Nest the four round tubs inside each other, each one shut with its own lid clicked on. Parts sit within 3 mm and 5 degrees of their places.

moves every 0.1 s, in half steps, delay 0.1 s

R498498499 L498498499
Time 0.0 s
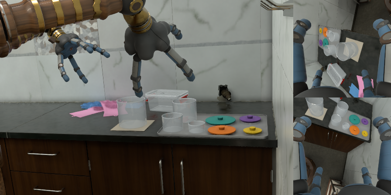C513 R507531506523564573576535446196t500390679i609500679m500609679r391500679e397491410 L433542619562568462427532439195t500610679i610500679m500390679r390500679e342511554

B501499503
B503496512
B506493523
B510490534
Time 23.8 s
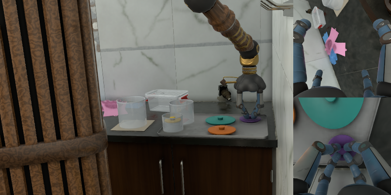C513 R604607610500600499587500549018t500482679i519500678m500519678r482500679e545483543 L359542642571568517491532406195t500610679i610500679m500390679r390500679e340510532

R496442495
R484422495
R454424492
R420440486
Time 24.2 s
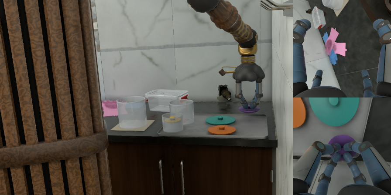C513 R602593610501600500587499549018t500482679i519500678m500519678r482500679e546483533 L360541642571568517491532406195t500610679i610500679m500390679r390500679e340511532

R402456485
R396464483
R393472484i489499494r512499494
R393478484
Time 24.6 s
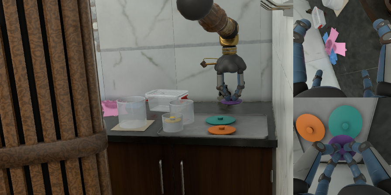C513 R581584607501600500587499549018t500482679i519500678m500519678r482500679e536489517 L359541642571568517491532406195t500610679i610500679m500390679r390500679e340510532

R393480484
R392482483
R392484483
R390488482
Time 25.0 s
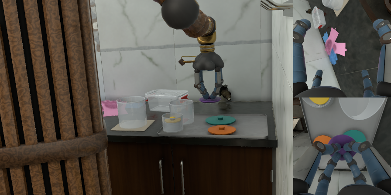C513 R557580603501600500587499549018t500482679i519500678m500519678r482500679e524494506 L359542642571568517491532406195t500610679i610500679m500390679r390500679e340510532

R390490482
R392492483e473504470
R398496484e482500476
R407502485e483500481
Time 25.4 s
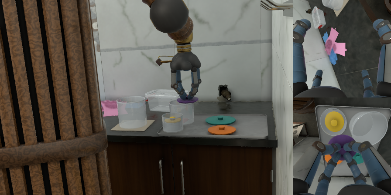C513 R534578600501600500587499549018t500482679i519500678m500519678r482500679e516496498 L359542642571568517491532406195t500610679i610500679m500390679r390500679e340511532

R428508488e486502487
R452512491
R475508495
hold
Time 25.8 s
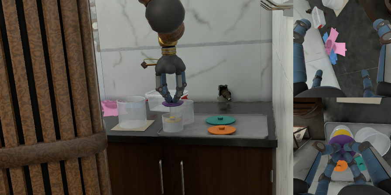C513 R520580598501600500587499549018t500482679i519500678m500519678r482500679e513496495 L359542642571568517491532406195t500610679i610500679m500390679r390500679e340511532

Ri488499494m500491496r512498494
R499498497
R498500496
R498510496
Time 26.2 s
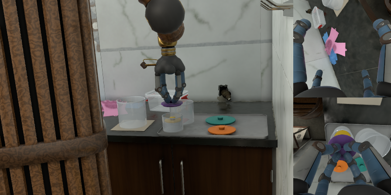C513 R520580598500600500587500549018t500482679i519500678m500519678r482499679e513496495 L359542642571568517491532406195t500610679i610500679m500390679r390500679e340511532

R498524496
R497536498
R499540497
R499534497
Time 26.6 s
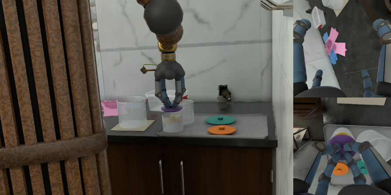C513 R519586598500600499587500549018t500482679i519500678m500519678r482499679e512497496 L359542642571568517491532406195t500610679i610500679m500390679r390500679e340511532

R499526497
R498518496e503500502
R497512498
R498510499
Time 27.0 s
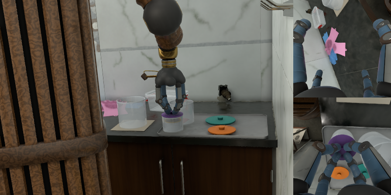C513 R519592598500600499587500549018t500482679i519500678m500519678r482499679e511498497 L359542642571568517491532406195t500610679i610500679m500390679r390500679e340511532

R499512497
R499516497
R499518497i489500494m500489494r511501494
hold
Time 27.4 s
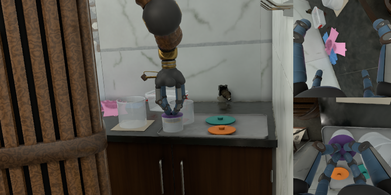C513 R519592598500600500587500549018t500482678i519500678m500519678r482500679e511498497 L359542642571568517491532406195t500610679i610500679m500390679r390500679e340510532

hold
R501508498
R501494498
R501472498
R499446497e509490489
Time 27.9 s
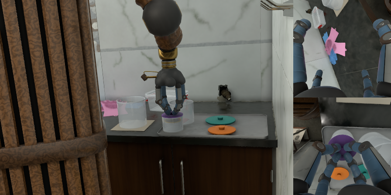C513 R519592598500600499587500549018t500482678i519500678m500519678r482500678e511498497 L359542642571568517491532406195t500610679i610500679m500390679r390500679e340511533

R498426496e513488486
R498412496e511490490
R501404498e507494495
R503406506e507500509
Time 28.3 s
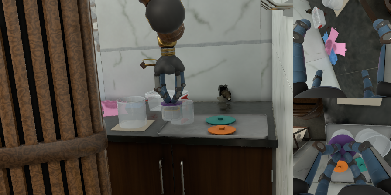C513 R519577598500600500587500549018t500482678i519500678m500519678r482500678e513496494 L359541642571568517491532406195t500610679i610500679m500390679r390500679e340511532

R516422532e503514539
R527442560e500528572
R536468577e496532590
R538490582500500500500e494528594
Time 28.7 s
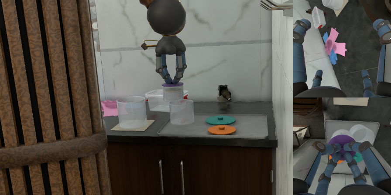C513 R523560605500600500587500549018t500482678i519500678m500519678r482500678e514498502 L359541642571568517491532406195t500610679i610500679m500390679r390500679e340510532

R530506571e493520579
R524516554e495514560
R518520533
R509520519i489500495r511499494
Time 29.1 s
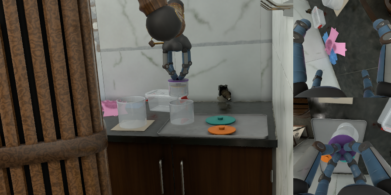C513 R531561622499600499587502549018t500482678i519500678m500519678r482500678e512503521 L360542643571568517491532406195t500610679i610500679m500390679r390500679e340511532

R505512507
hold
hold
hold
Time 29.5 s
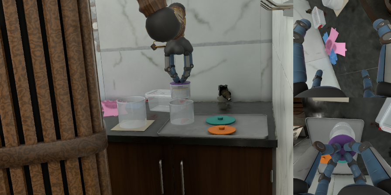C513 R532564624500600499587501549018t500482678i519500679m500519678r482500678e512504522 L359541642571568517491532406195t500610679i610500679m500390679r390500679e340511532

hold
R497512498
R498526496
R498542496
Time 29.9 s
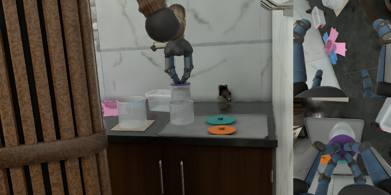C513 R532566624500600500587500549018t500482678i519500679m500519678r482500678e512504522 L359542642571568517491532406195t500610679i610500679m500390679r390500679e340511532

R498554496
R498560496e495502501
R498562496e496502502
R500558496e494504503
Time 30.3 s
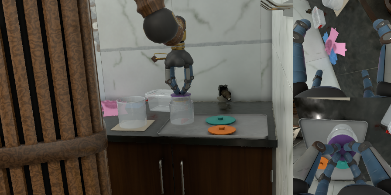C513 R532579624500600499587500549018t500482678i519500679m500519678r482500678e510504522 L359541642571568517491532406195t500610679i610500679m500390679r390500679e340511532

R499550497i488500494m499490495e493504505
R498536496
R497522498
R497510498
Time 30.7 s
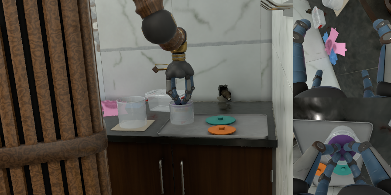C513 R532590624500600499587500549018t500482678i519500679m500519678r482500678e509505523 L359541642571568517491532406195t500610679i610500679m500390679r390500679e340511532

hold
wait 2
R499498497
R501500498
R499502497
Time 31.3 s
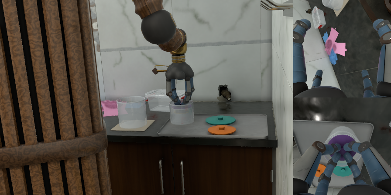C513 R532591624500600500587500549018t500482678i519500679m500519678r482500678e509505523 L359542642571568517491532406195t500610679i610500679m500390679r390500679e340511532

R498504496t500506497i491500496m500492497r508499496
Rt500502499i497500499m500497499r503500499
Rt500499500i501500500m500501500r499500500
Rt500499500i501500500r499500500
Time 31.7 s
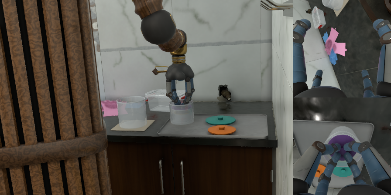C513 R532591624500600500587500549021t500480679i521500679m500521678r480500679e509505523 L359542642571568517491532406195t500610679i610500679m500390679r390500679e340511532

Rt500498500i502500500m500502500r498500500
Rt500498500i502500500m500502500
Rr498500500
Rt500498500i502500500
R499498497i502500500m500499500r498500500
R499486497i502500500
R499470497t500497500i503500500m500502500r497500500
R506452490505500496500t500497500r497500500
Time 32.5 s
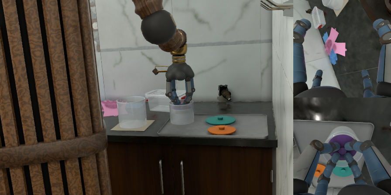C513 R532590624500600500587500549024t500478679i523500679m500522679r478500679e509505523 L359542642571568517491532406195t500610679i610500679m500390679r390500679e340511532

R513440478510500492500m500503500e517486455
R532454454513500489500e526474425
R548476431515500486500e524466403
R556494417515500483500e518462397
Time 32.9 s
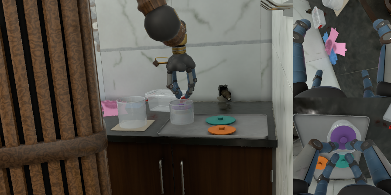C513 R536580619506600507587492548030t500475679i525500679m500524678r475500679e512502512 L359542642571568517491532406195t500610679i610500679m500390679r390500679e340510532

R557506418512500484500m500501500e511462407
R558516420504500489500e509466429
R557524422499500495500e510472450
R558530425491500504500e519476472
